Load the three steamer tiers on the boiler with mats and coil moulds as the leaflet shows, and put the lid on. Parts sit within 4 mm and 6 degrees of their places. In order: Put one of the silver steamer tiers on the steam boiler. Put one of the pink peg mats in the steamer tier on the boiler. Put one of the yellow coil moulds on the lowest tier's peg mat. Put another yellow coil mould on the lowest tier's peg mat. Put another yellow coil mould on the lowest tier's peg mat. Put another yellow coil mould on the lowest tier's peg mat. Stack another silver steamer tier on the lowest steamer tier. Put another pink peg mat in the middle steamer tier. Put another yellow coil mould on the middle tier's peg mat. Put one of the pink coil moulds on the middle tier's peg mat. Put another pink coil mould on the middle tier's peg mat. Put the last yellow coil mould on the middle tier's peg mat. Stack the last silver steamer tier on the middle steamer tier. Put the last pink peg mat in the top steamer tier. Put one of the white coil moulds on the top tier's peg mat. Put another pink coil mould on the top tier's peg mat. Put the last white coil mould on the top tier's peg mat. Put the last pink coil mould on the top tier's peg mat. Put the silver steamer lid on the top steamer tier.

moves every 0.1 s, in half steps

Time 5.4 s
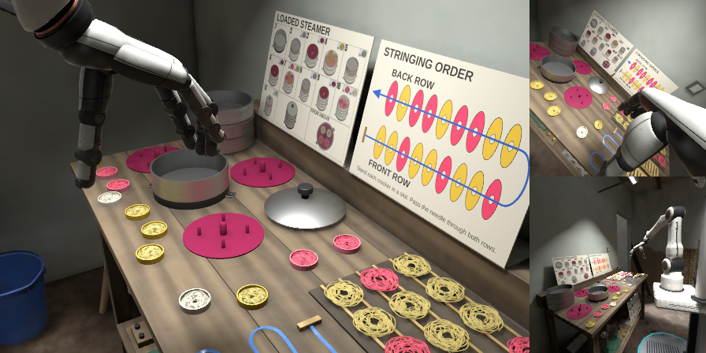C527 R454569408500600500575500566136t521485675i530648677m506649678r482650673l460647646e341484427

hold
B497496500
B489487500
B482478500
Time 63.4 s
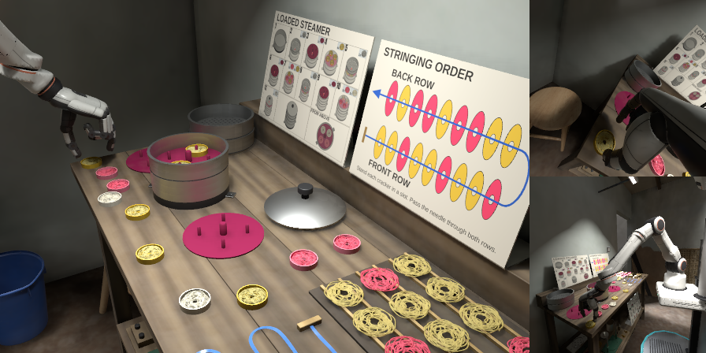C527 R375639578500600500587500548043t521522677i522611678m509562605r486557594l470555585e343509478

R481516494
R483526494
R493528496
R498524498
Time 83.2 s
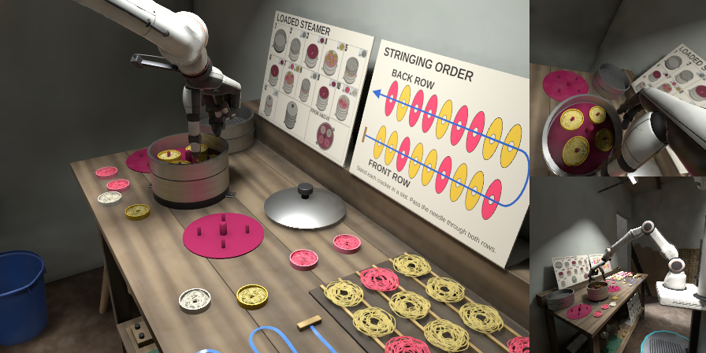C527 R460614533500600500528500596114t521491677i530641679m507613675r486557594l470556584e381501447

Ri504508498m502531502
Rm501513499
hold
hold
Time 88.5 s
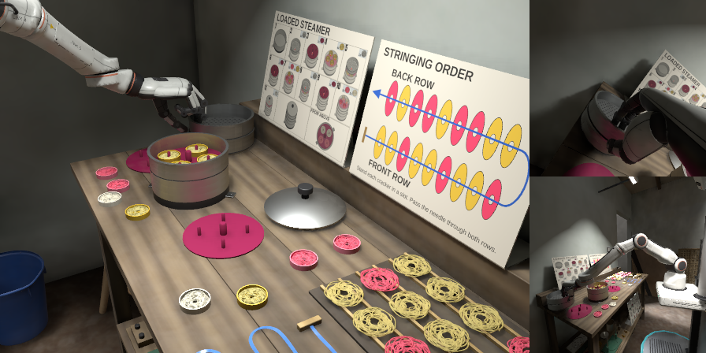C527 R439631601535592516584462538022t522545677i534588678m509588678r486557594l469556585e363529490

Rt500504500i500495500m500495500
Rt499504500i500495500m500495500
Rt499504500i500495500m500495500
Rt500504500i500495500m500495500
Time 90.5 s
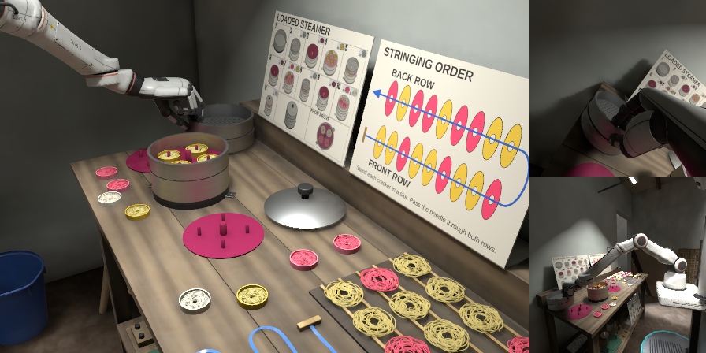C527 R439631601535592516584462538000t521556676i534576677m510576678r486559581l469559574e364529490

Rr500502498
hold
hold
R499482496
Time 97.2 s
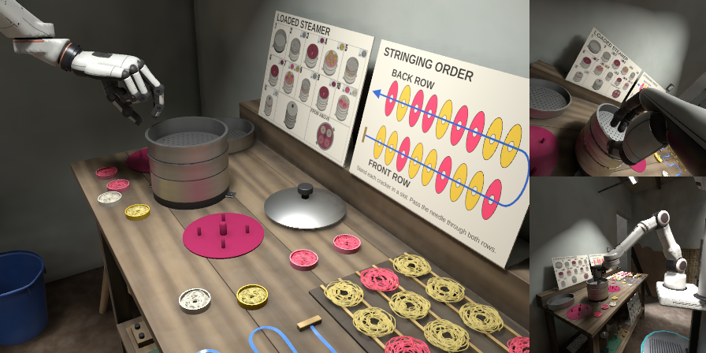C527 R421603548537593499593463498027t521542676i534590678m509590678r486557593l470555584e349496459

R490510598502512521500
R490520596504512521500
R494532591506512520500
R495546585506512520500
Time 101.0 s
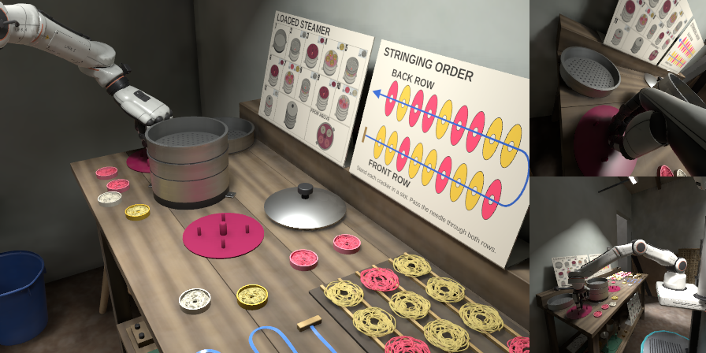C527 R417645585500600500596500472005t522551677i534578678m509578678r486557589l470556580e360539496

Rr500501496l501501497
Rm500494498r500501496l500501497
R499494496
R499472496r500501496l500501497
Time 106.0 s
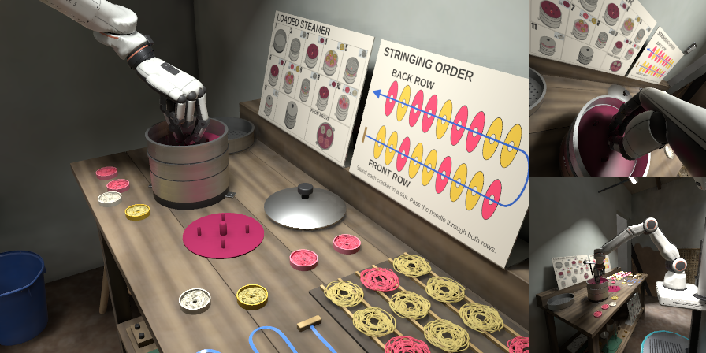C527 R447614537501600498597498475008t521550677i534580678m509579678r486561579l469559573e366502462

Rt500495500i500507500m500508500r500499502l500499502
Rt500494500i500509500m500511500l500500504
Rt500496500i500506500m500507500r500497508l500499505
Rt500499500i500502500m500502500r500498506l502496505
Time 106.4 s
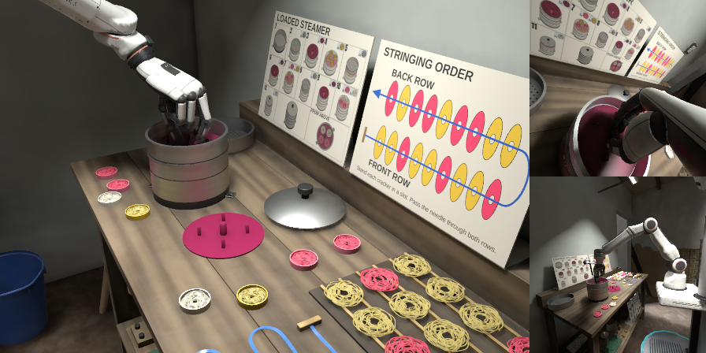C527 R447614537501600498597498475024t521544677i534589678m509589678r486558585l469558577e366502462

R498496498t500499500i500501500m500501500l501497506
R498486498i500502500r500500503l501499505
R498474498r500500503l500501504
R500458498i500501500r500500503l501500503
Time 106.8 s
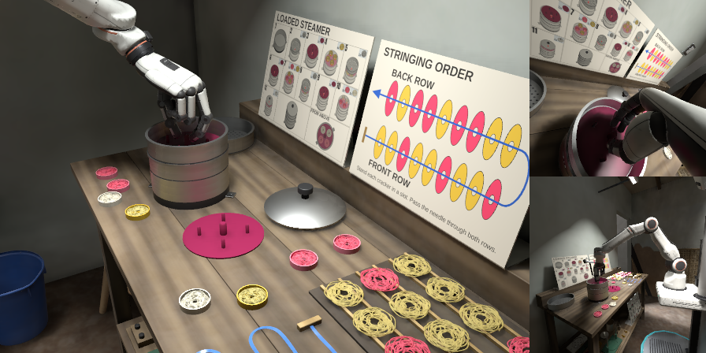C527 R447611537501600498597498475025t521543677i534590678m509590678r486558590l469556583e366501462

R501450496r500500503
R501456496r500500503
R499470496
R498484498r500499502
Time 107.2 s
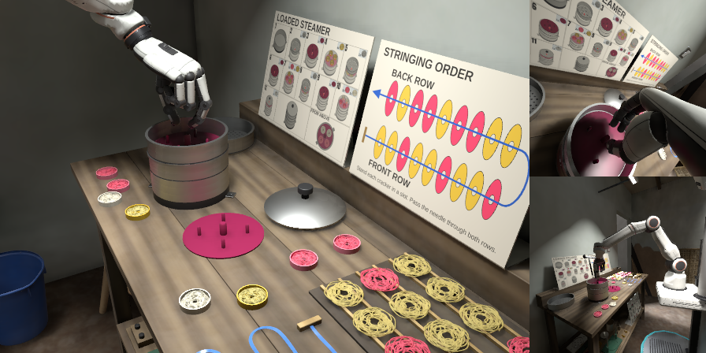C527 R447603537501600498597498475026t521543677i534590678m509590678r486558593l470555585e364499459

hold
hold
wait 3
Rt500493501i500508502m500495496
Rt500476503i497528504m498479479
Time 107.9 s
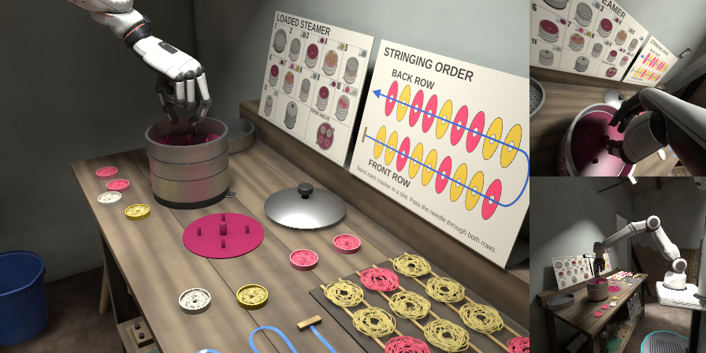C527 R447602537501600498597498475031t521539678i534596680m509586675r486557594l470555585e364499459

Rt500461502i495544502m499474455
Rt500452497i492543497m501481442
Rt500466496i492528494m502492457
Rt500481496i493513496m501499481
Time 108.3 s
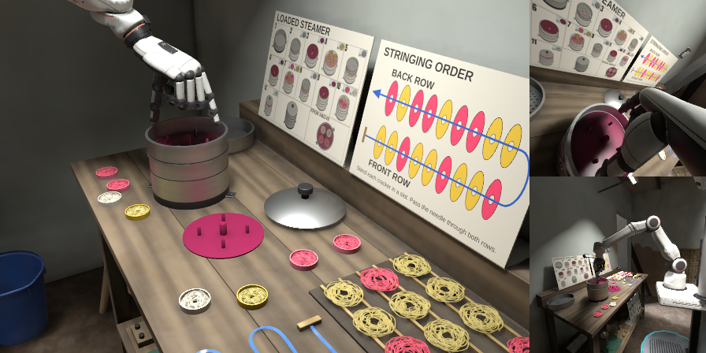C527 R447602537501600498597498475095t521487676i524646677m509561612r486557594l470555585e364499459

Rm500500492
Rm500501495
R499498496t500507501i499498500m500501496
R488492487t500513501i499493501
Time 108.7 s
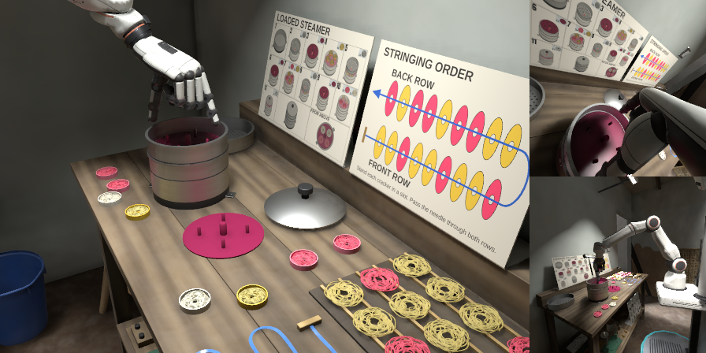C527 R446602536501600498597498475091t521489676i521642678m509562606r486557594l470555585e364499459

R475488472t500515501i500489501
R457488452502502500500t500513500i500493499
R440494435t500513500i500495498
R429502426502502502500t500513500i500493499
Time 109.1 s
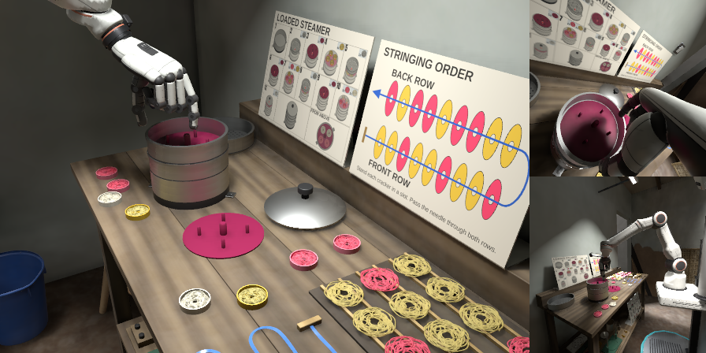C527 R436601526501600499597498474067t521508677i521631678m509562606r486557594l470555585e358493450

R426510422502504502500t500513500i500489500
R430520424t500511500i500488500
R436528432t500508500i500488500
R455540452t500502500i500490500
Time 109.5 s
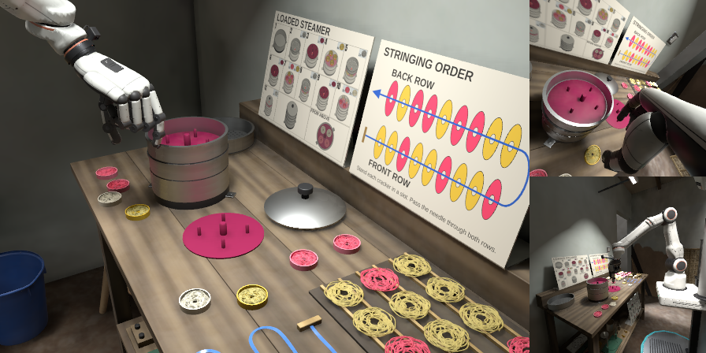C527 R421606510501600501596499473047t521521677i521615678m509562606r486557594l470555585e349487436

R475550472499502504500t500502500i500495500
R490572488t500501500
R499588496t500507500i500494500m500500497r500501497l500500498
R500598498498500500500t500501500i500498500m500500499r500501500l501500500
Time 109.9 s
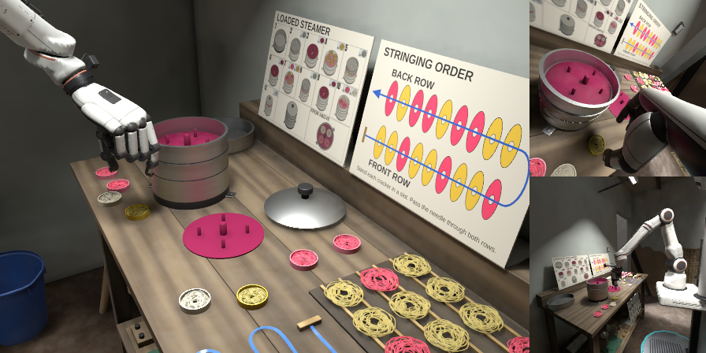C527 R419623508500600500596500472040t521524677i521609678m509562604r486557592l470556584e352489442

R500596500t500499500i500501500m500500501r500500501l500500501
R498582498i500502500l500500501
R500558498i500501500m500500501
R500530498
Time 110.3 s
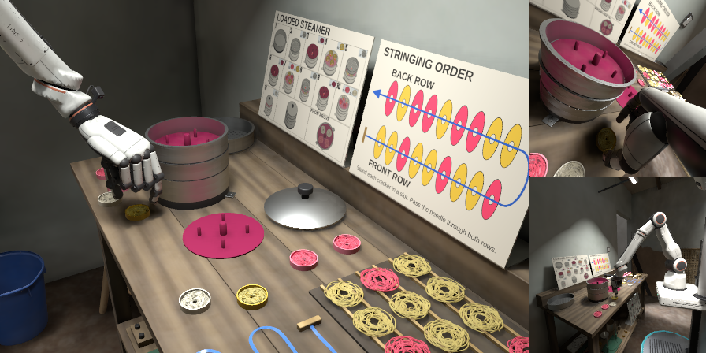C527 R419639508500600499596500472043t521522677i521611678m509562606r486557594l470555585e357494453

hold
R498498498
hold
hold
hold
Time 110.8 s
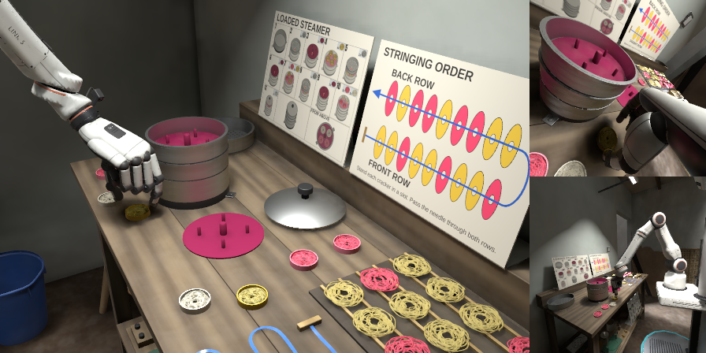C527 R419639508500600500596500472043t521522677i521611678m509562606r486557594l470555585e358495454

R498510500
R498522500
R498528500
R498526498
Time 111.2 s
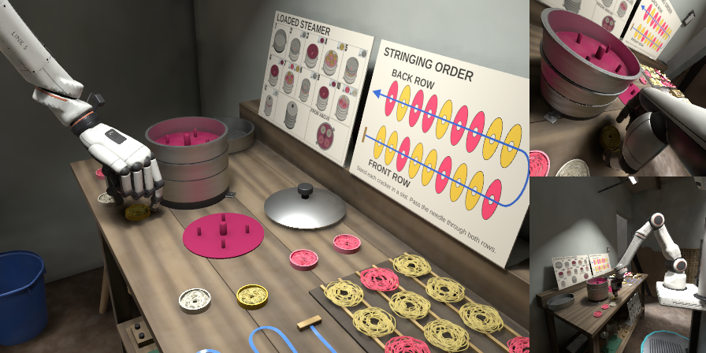C527 R419643508500600500596500472043t521522677i521611678m509562606r486557594l470555585e359496457

R498520498
R500514498
hold
hold
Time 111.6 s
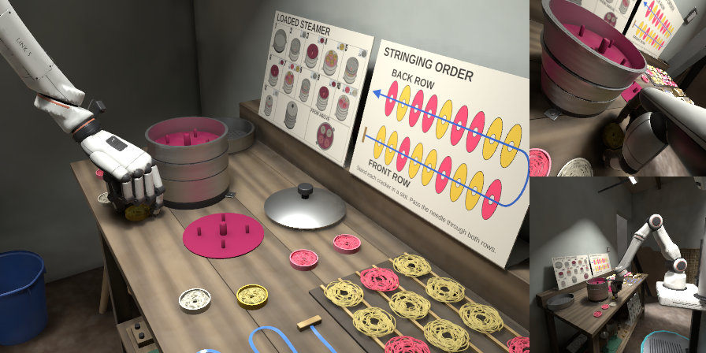C527 R419647509500600500596500472043t521522677i521611678m509562606r486557594l470555585e360498459

Rt500507500i500494500
Rt500513500i500489500
Rt500513500i500488500
Rt500503500i500497500r500500499
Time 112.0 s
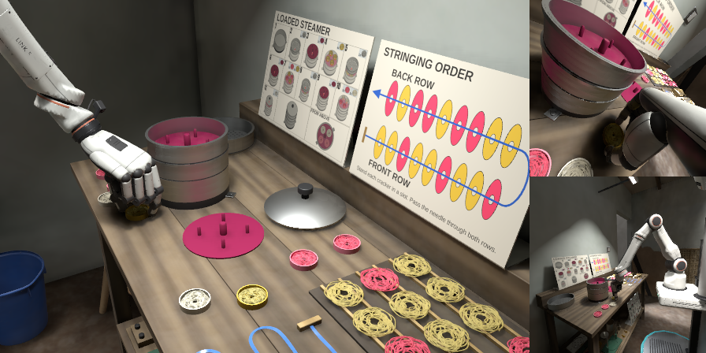C527 R419647509500600500596500472032t521530677i521604678m509562605r486557594l470555585e360498459

Rt501506499i501493499m500500497r500500497l501500497
Rt501511498i501488498m500499495r500500496l501501496
Rr500500496
Rt501514497i502486497m500500495r500500496l501501496
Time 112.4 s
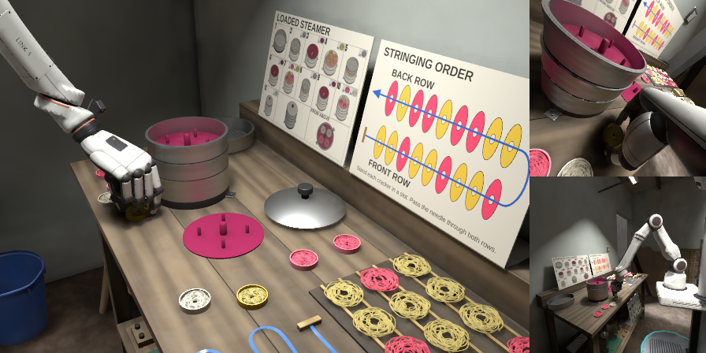C527 R419647509500600500596500472031t521530677i521603678m509561601r486557590l470556581e360498459

Ri502486497m500500495r500500496
Rm500500496r500500496l501501497
Rm500500496r500501496l500501497
R498488498m500500496r499501496l500501497
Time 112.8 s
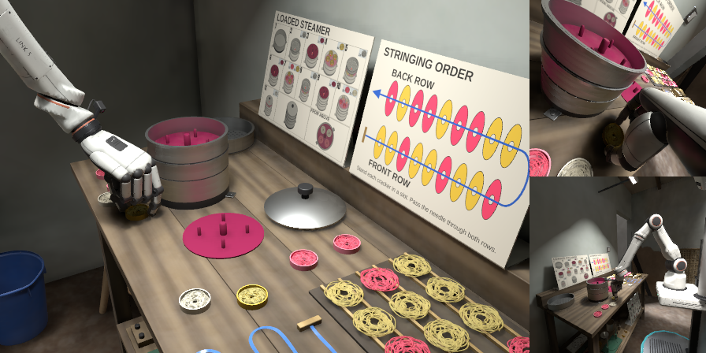C527 R419647508500600500596500472030t521530676i522603678m509561595r486558584l470558576e360498459

R498466498m500500496r499501496l500501497
R500438498m500501496r499501497l500501497
R500416498
R500402498t501514498m500502498r500502498l500501498
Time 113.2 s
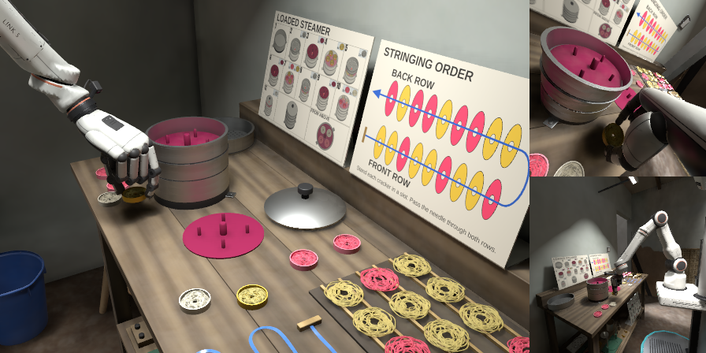C527 R419632508500600500596500472031t521530676i522603678m509562590r486558581l469559573e356493451

R498398498
R500400498
R500404500i501487498r499502499
R507412507
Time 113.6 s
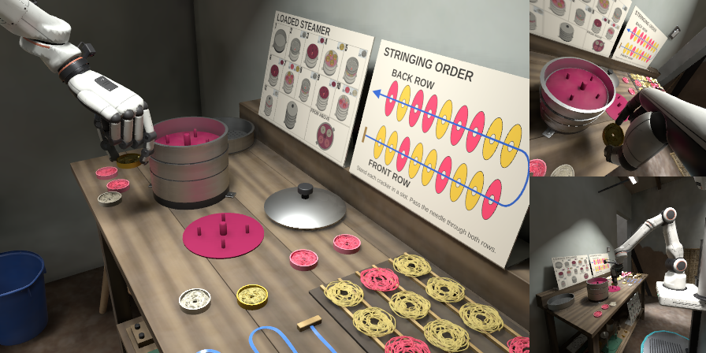C527 R419611509501600500596499472032t521530677i522603678m509563589r486561579l469560572e350487438

R516426520
R533446539500500502500
R549460561
R558474573
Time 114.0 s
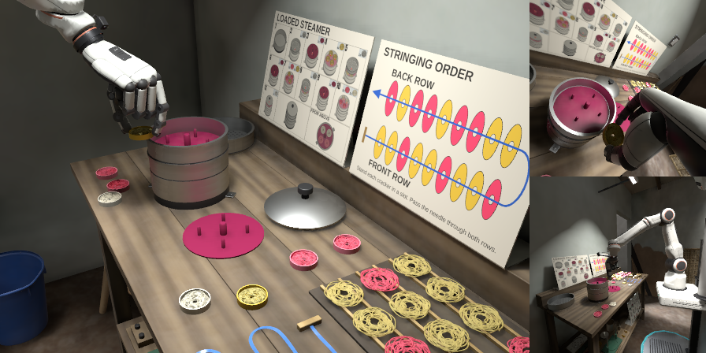C527 R427600519500600500596500472031t521530677i521603678m509563589r485561579l469560572e351488440

R562488576
R564498578
R564504578
R560510576
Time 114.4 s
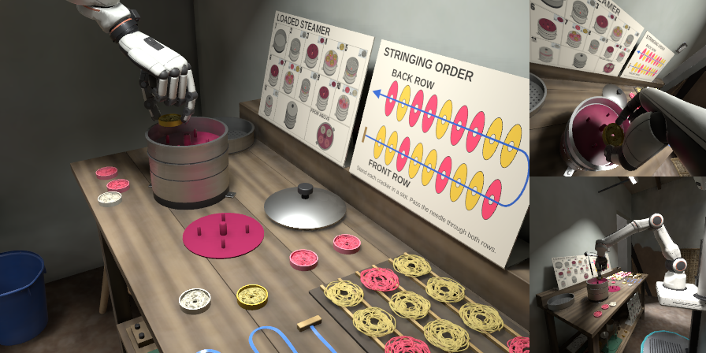C527 R441600537499600499596501472031t521530677i521603678m509563589r485561579l469560572e360496455

R559516571
R549520559
R534520542
R518520522
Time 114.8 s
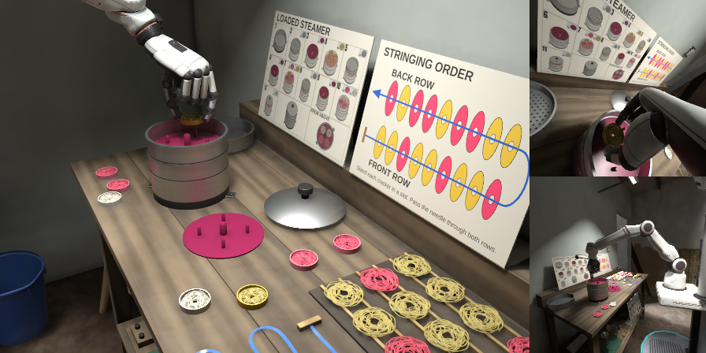C527 R450605549499600499596501472031t521530677i521603678m509563589r485561579l469560572e368507468

R507524507
R500522500
hold
hold
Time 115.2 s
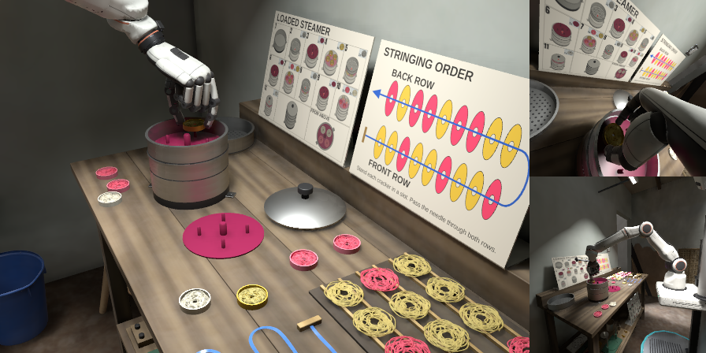C527 R450609550500600500596500472031t521530677i521603678m509563589r485561579l469560572e369508469

hold
hold
R501498496
R501500496
R503502496
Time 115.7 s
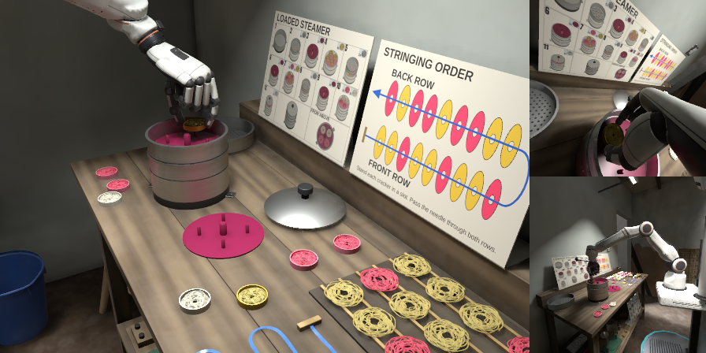C527 R450609550500600500596500472031t521530677i521603678m509563589r485561579l469560572e369508469

R501506496
R501508496
R501508496
R501508496
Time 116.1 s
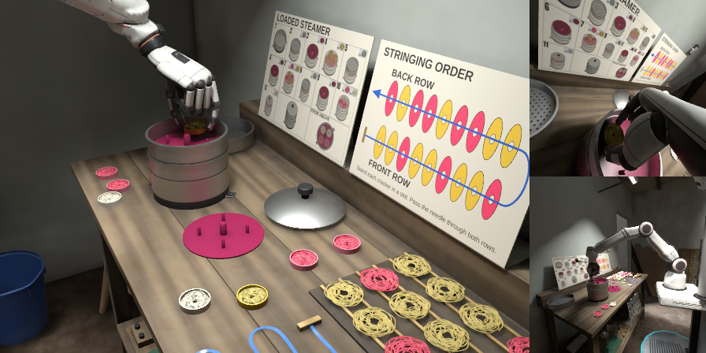C527 R451611550500600500596500472031t521530677i521603678m509563589r485561579l469560572e370509470

R498508498
R498508498
R498508498
R501508496
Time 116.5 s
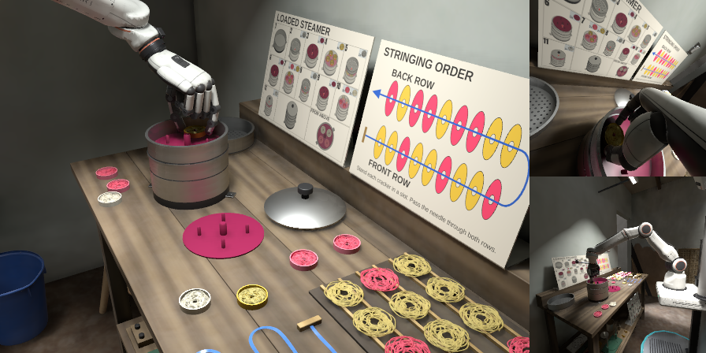C527 R450613549500600500596500472031t521530677i521603678m509563589r485561579l469560572e370509470

R500506498
R500506498t500510498i501490498
Rt500503500i500496500
Rt500499500i500501500
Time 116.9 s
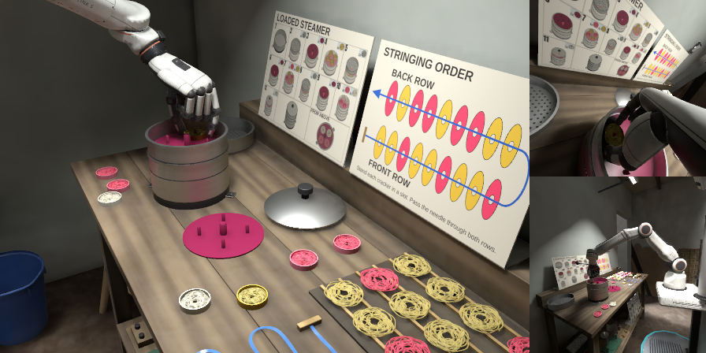C527 R451615550500600500596500472033t521529677i521604678m509563589r485561579l469560572e370510471

Rt500499500i500501500
Rt500499500i500502500
Rt500498500i500502500
Rt500495500i500505500m500499502r500499502l500499502
Rt500496500i500503500m500499508
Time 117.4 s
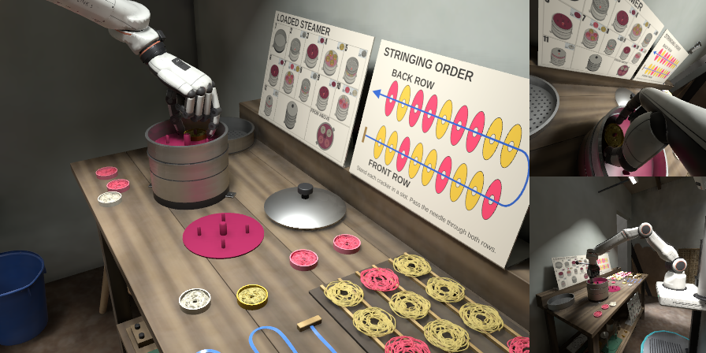C527 R451615550500600500596500472036t521527677i521606678m509563589r485561579l469560572e370510471

Rm500499508r500497508l501497507
Rm500500509r500498506l502496506
Rm500500508r501496506l501498507
Rm500500506r501498505l501499505
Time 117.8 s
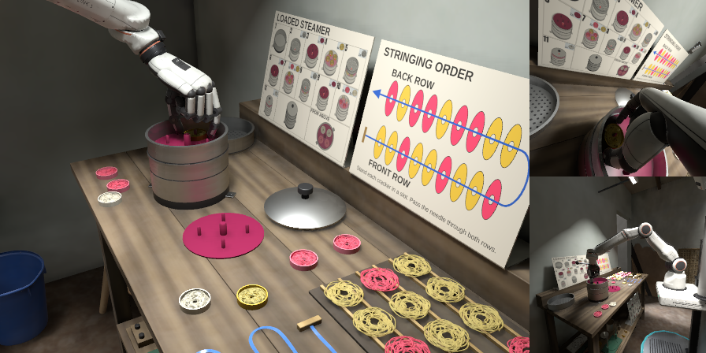C527 R451615550500600500596500472040t521524677i521609678m509562601r486557588l469555580e370510471

Rm500500504l500501504
Rl501500503
Rr499501502
R498496498
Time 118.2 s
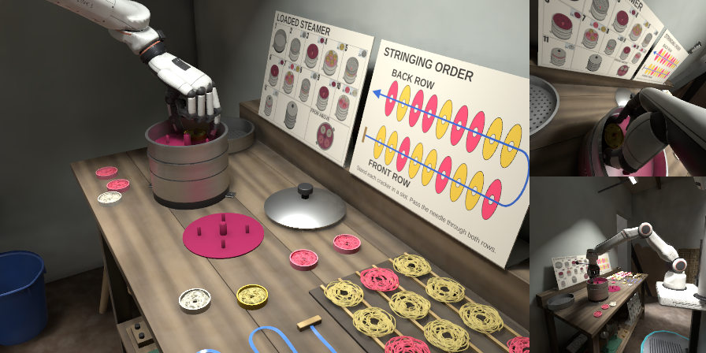C527 R451615550500600500596500472040t521524677i521609678m509562605r486556592l470555585e370510471

R498480498r500501502
R500460498t500498500i500502500
R501442496
R504436493
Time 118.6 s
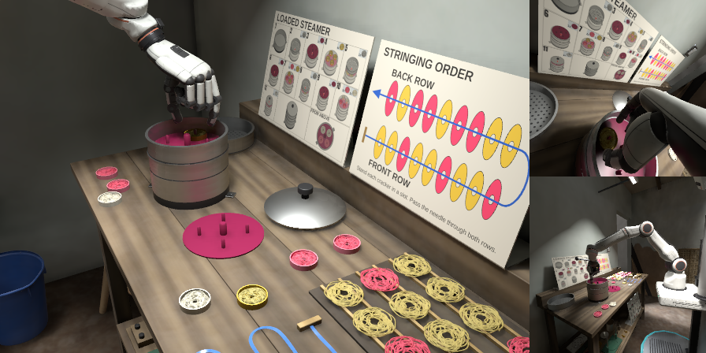C527 R451606549500600500596500472042t521523677i521611678m509562605r486557594l470555585e369508469

R516446481500498500500
R534462466500496500500
R554480446500494500500
R569492432500494500500
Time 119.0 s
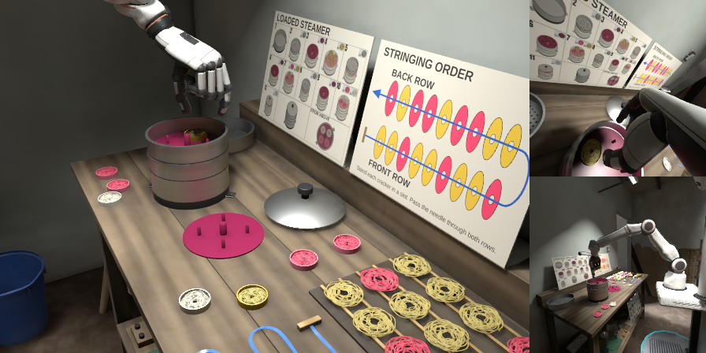C527 R460599541500600500597500476043t521522677i521611678m509562605r486557594l470555585e370504463

R575504423500494500500
R574510425502494500500
R572516427502494500500
R575520425500494498500
